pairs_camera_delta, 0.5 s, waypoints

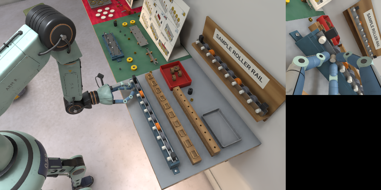R -57 -27 901, 92 -24 31, 37 33 -86, 18, tips 0 -17 147, 12 8 145, -16 10 147. Base. Camera 778, -5 -58 -81

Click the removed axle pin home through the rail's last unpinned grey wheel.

position x=-11 y=+5 z=-1 grip=-14 thumb thumb_x=+0 thumb_y=+9 thumb_z=+0 index index_x=-4 index_y=-3 index_z=+1 middle middle_x=+7 middle_y=-5 middle_z=+0
